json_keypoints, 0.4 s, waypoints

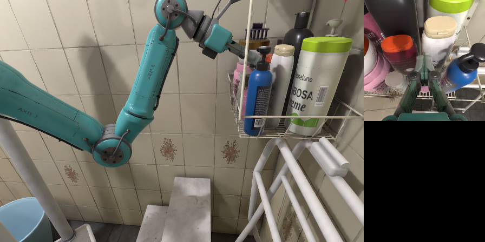R 919 -340 1149, 65 -58 -50, -67 -74 0, 0. Camera 470 -626 1259, 51 71 -49, 79 -61 -6
{"arm": {"points": [841.2, -270.2, 1208.7, 925.5, -332.4, 1149.1, 912.1, -347.3, 1149.2]}}

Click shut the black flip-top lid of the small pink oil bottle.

{"arm": {"points": [828.2, -264.9, 1192.7, 912.5, -326.9, 1133.2, 899.0, -342.0, 1133.2]}}
